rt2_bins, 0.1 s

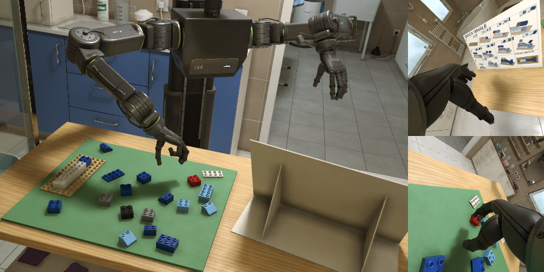R 486 -271 75, 19 -1 -98, 5 100 0, 53, tips 13 6 104, 20 72 106, 6 72 105, -8 34 55, -18 33 50. L 541 191 303, 0 0 -100, -100 0 0, 81, tips 13 10 103, 18 -89 104, 3 -90 105, -11 -90 102, -24 -88 86. Base. Camera 1501 -614 742, -81 35 -47, 35 93 9

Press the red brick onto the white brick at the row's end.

0 134 139 126 128 125 135 86 128 128 128 128 128 128 128 128 128 128 128 128 128 128 128 128 128 128 128 128 128 0 128 128 128 128 128 128 128 128 128 128 128 128 128 128 128 128 128 128
